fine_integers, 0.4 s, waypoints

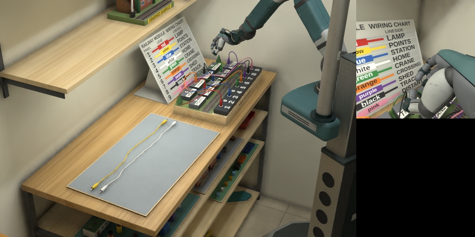R 695 107 1018, 34 49 -80, 87 -50 7, 11, tips 17 29 106, 18 65 108, 7 43 74. Base. Camera -1200 1541 2102, 71 -47 -52, -55 -84 0
69497,10698,101845,-23762,-14110,-8292,1084,1727,2854,10631,1773,6540,10801,662,4337,7404,0,0,0

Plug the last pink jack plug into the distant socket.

69019,11483,100795,-23644,-14389,-7872,647,1727,3254,10631,1773,6040,10801,663,4338,7416,1,0,0
